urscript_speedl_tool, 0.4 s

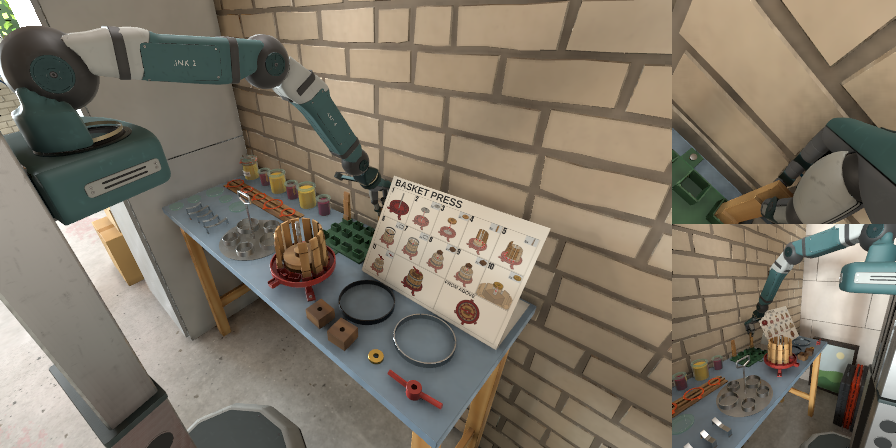R 109 591 962, 6 100 -7, 72 1 69, 0, tips 15 35 124, 16 57 126, 7 43 74. Base. Camera 1535, -4 55 84, 100 7 0

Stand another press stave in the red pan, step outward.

speedl(in_tool([-0.003, 0.000, -0.029, 0.00, 0.00, 0.00]), a=5)
rq_move(255)
set_thumb([0.000, 0.000, -0.003])
set_index([0.001, -0.008, -0.002])
set_middle([0.000, 0.000, -0.004])
set_base([0.000, 0.000, 0.000])
